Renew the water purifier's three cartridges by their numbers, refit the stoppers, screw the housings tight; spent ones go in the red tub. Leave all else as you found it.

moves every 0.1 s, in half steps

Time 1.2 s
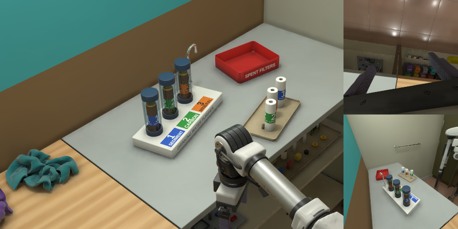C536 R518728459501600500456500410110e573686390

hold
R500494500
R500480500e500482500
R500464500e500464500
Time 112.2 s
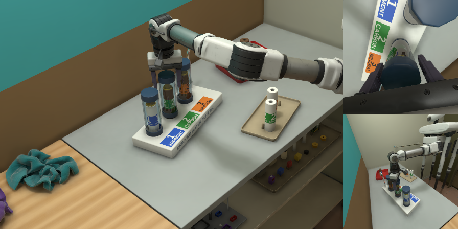C536 R479733617500600500400500505070e537671547

R500500500500550500500
R500502500500520500500
hold
R500500500
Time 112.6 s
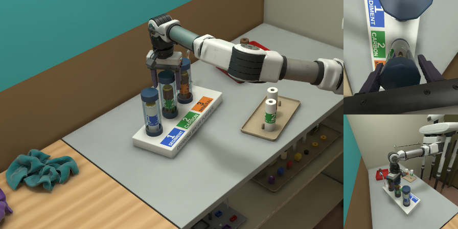C536 R479733616500600500404500527070e536672547

R500500500500498500460
R500500500500498500460
R500500500500500500460
R500500500500500500460
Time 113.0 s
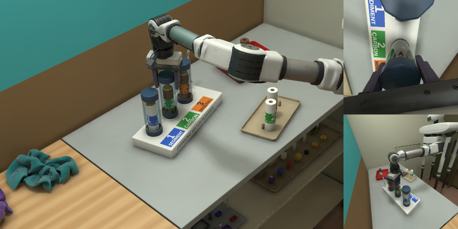C536 R479733616500600500404500527060e536672547

R498500501501500502490
R498500501501500502490
R498498501500494500490
R498498501500468500500
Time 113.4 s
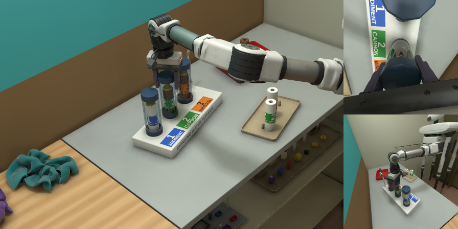C536 R479733616500600500403500523058e536672547

R498494501500440500500
R498492501500426500500
R500492500500428500500
R500490500500452500500
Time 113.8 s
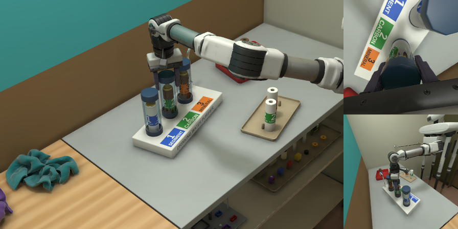C536 R479732616500600500403500475058e537670547

hold
hold
hold
R500484500
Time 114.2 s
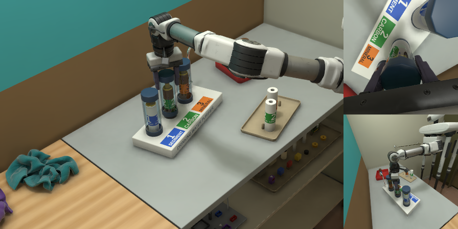C536 R479732616500600500404500471058e537669547

R500462500
R500430500500502500500
R502406499
R503390501500504500500
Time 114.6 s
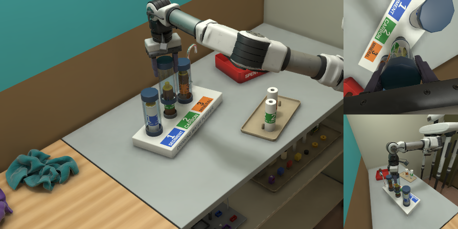C536 R479719616500600500404500472058e539664549

R502388499
R504394494500504500500
R511408486
R519440468500504500500
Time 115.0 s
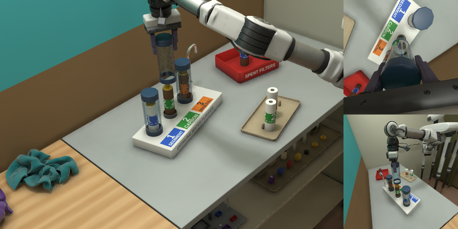C536 R480695615500600500403500475058e543655552

R529478451e515484436
R538522433500502500500e507508404
R543552426500502500500e511520389
R544566424500504500500e517522393
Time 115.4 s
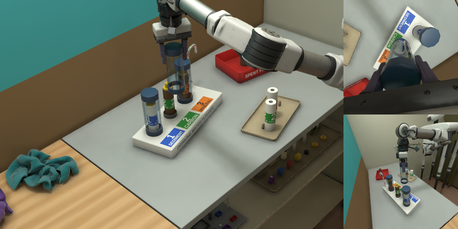C536 R487699602499600500403499476058e545655534

R545570425499504498500e515540398
R545570425e519544405
R541572427499502498500
R540576433500504500500
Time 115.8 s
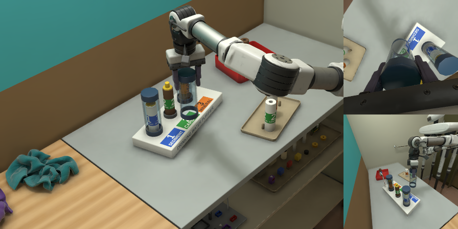C536 R497717585500600500402500479058e550662514

R535584442
R526596455500502500500
R518600469499502498500
R510588484
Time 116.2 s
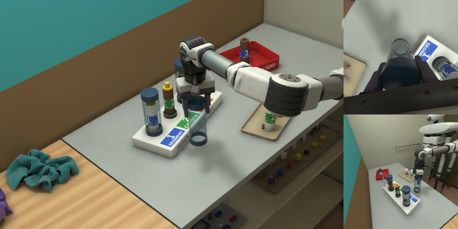C536 R502737576500600500402500481058e554670502

R504570494500502500500
R499546498
R500526500
R500508500
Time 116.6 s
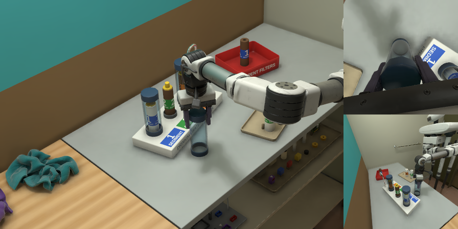C536 R502745576500600500402500482058e553675501

hold
hold
R500500500
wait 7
R500500500500500500516
hold
R500502500
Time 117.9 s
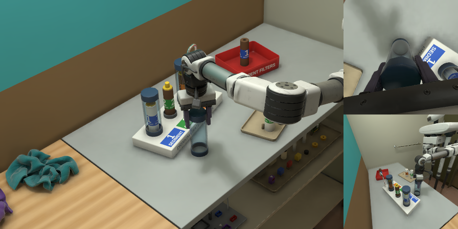C536 R502745576500600500402500482059e553675501

hold
hold
hold
hold
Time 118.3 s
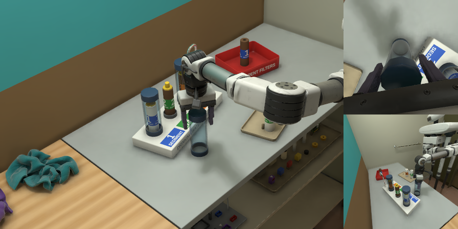C536 R502745576500600500402500482074e553675501

hold
hold
hold
R500486500
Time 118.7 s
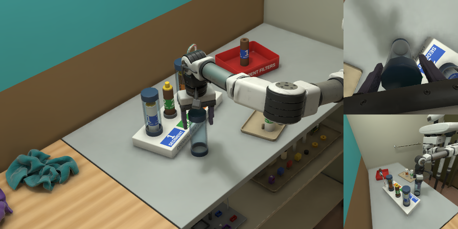C536 R502745576500600500402500482074e553675501

R500468500
R500438500
R501416502
R497408511
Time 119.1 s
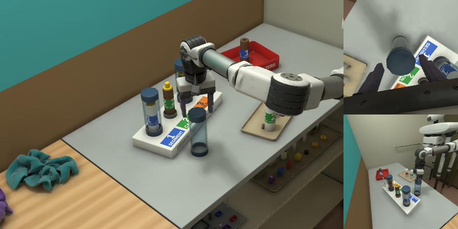C536 R502734576500600500402500481074e554669502

R488414524
R473436548
R460462570
R451482584
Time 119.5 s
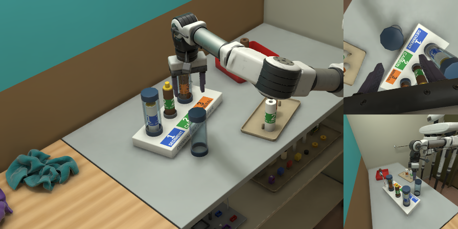C536 R496719587500600500402500482074e550663512

R446490588
R447494590
R447496590e460520597
R451506584
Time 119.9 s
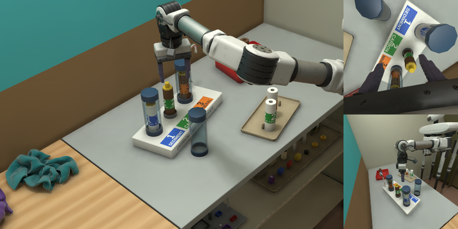C536 R485718606500600499402500482074e541665532

R455520575
R467544553500500500500
R479564533
R489562514
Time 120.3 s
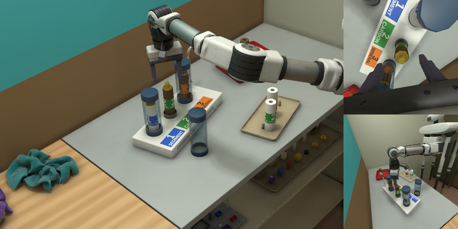C536 R479728617501600499402501482074e536672547

R496544505
R500522500
hold
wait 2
R499498498500500500460
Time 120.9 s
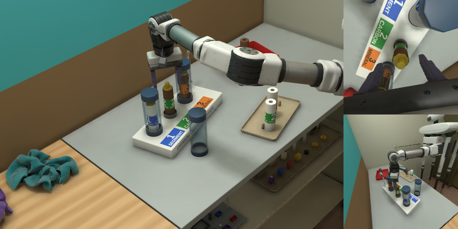C536 R479732617500600499402500482074e536675547

R499500498500500500460
R500500500500500500460
R500500500500500500460
R500500500500500500460
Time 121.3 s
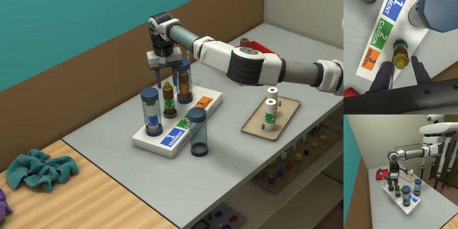C536 R479732617500600499402500482044e536675547

R500500500500500500460
R500500500500500500466
hold
hold
hold
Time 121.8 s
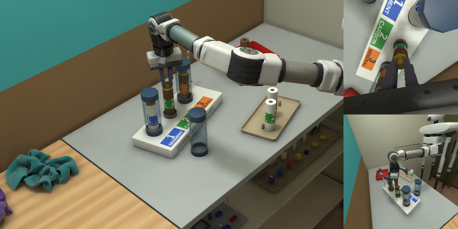C536 R479732617500600499402500482014e536674546

R500492500500504500500
R500480500501512502500
R502462499501520502500
R504452498500528500500
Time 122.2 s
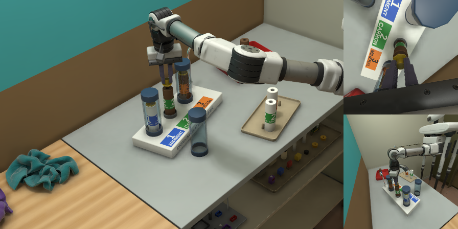C536 R479726616499600500400499492014e536673546

R508454498500534500500
R513464500500538500500
R523480497500538500500
R531496495500538500500
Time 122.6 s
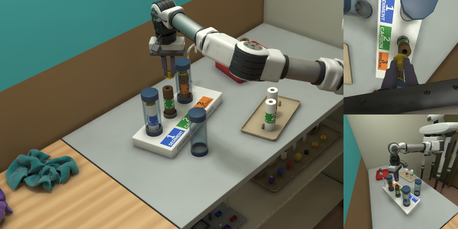C536 R482720616500600500401500516014e537670545

R538514496500538500500
R545528495499536498500
R551538494499538498500
R553542493500538500500
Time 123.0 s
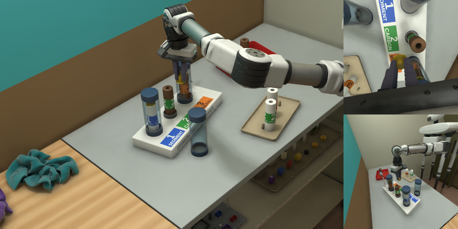C536 R491725615500600500410500543014e538671538

R553542493500538500500
R551542494500538500500
R553542493500538500500
R552542491500536500500
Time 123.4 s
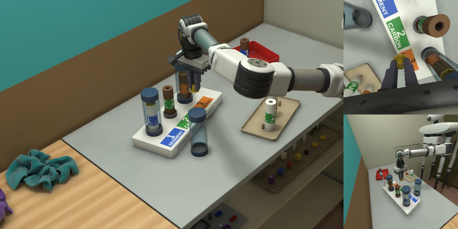C536 R504735613500600500427500569014e539674530

R550542492500538500500
R546544494499538498500
R540548495499538498500
R536550495500538500500e499530485
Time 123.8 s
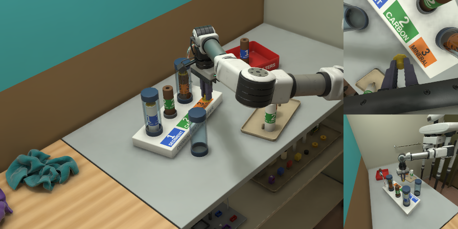C536 R513745612500600500449500586014e539678526

R531552495500538500500e498532487
R525554496498536501500e497532490
R519558497500536500500
R515560499500538500500
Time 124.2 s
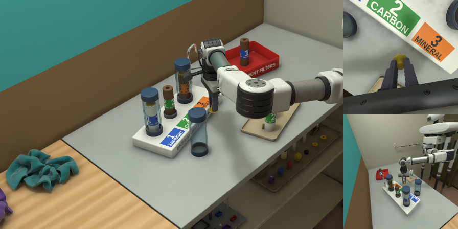C536 R518757611500600500474500597014e538685523

R510560497500536500500
R504558500500534500500
R500548500500528500500
R500532500500518500500
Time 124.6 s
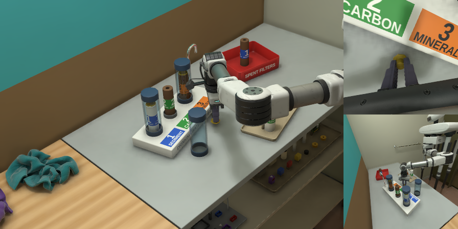C536 R519768611500600500497500600014e538692524

R500516500501508502500
R500506500
hold
R500506500499500498500
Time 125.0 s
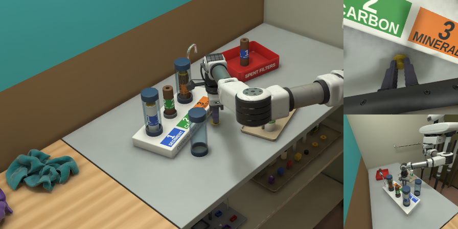C536 R519768611500600500499500600014e538692524

hold
hold
R500504500500500500540
R500502500
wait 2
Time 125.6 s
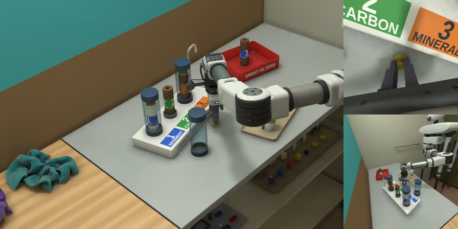C536 R519768611500600500500500600021e538692524

hold
hold
hold
hold
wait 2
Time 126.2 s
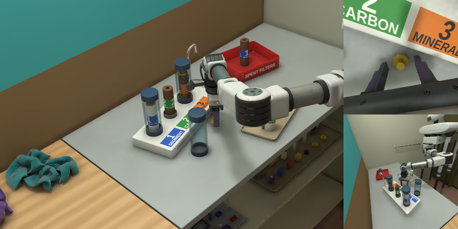C536 R519769611500600500500500600054e538693524

R500484500
R500466500
R494440501
R485420501
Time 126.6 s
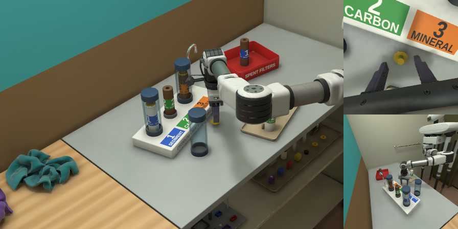C536 R519762611500600500500500600054e538689523

R470410502
R456410507
R439418509
R427430511
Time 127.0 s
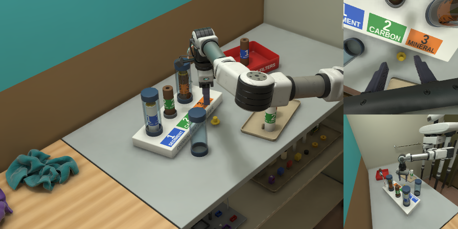C536 R510743612500600500500500600054e538680526

R418438511
R415442510
R415444510
R418450511
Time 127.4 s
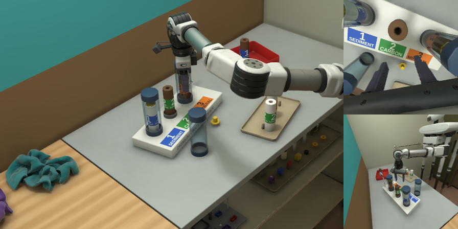C536 R494732614500600500500500600054e537676536

R429472510
R444502509
R464540505
R480564501
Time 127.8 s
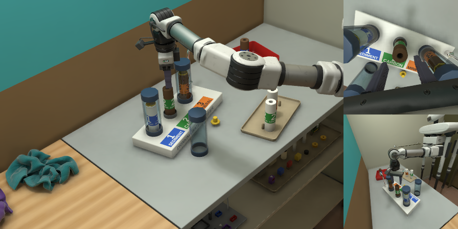C536 R480730617500600500500500600054e535678545

R491562500
R498544501
R500522500
hold
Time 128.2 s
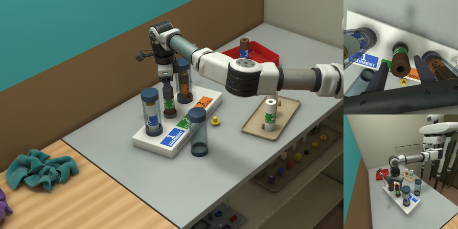C536 R479740617500600500500500600054e534683545

R500500500
hold
R500500500500500500460
R500500500500500500460
R500500500500500500460
hold
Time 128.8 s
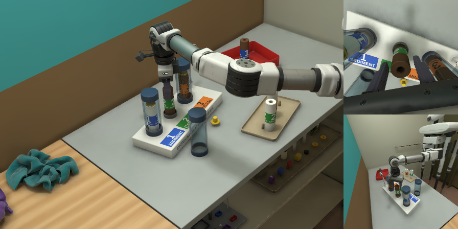C536 R479740617500600500500500600052e534683545

R500498500500500500460
R500498500500500500463
R500498500500508500500
R500496500500546500500
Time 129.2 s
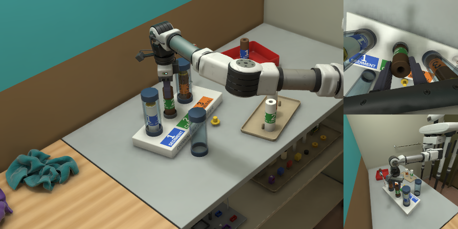C536 R479740616500600500502500600034e534683545

R500494500500588500500
R500492500498608501500
R500490500499612503500
R500490500501614502500
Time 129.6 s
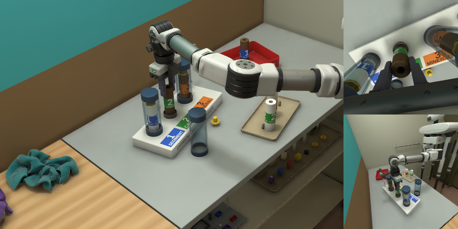C536 R479739617500600500566500575034e534683545

R499490498500614500500
R500490500499612503500
R500490500499612503500
R499490498499614503500
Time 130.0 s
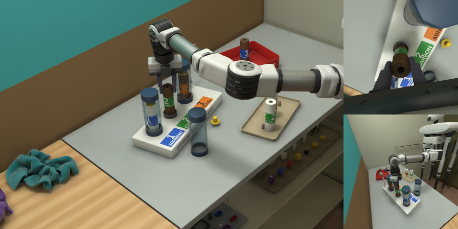C536 R479738617501600500600499492034e534684545

R499490498499606503500
R499492498499568503500
hold
hold
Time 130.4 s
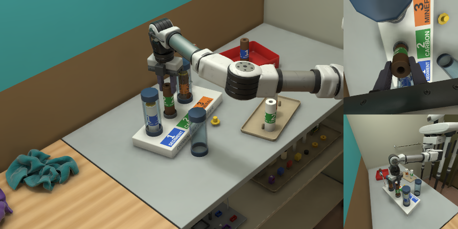C536 R479737617501600500588499453034e534685545

hold
R497492499501454502500
R497490499500408500500e502498499
R498488501500388500500
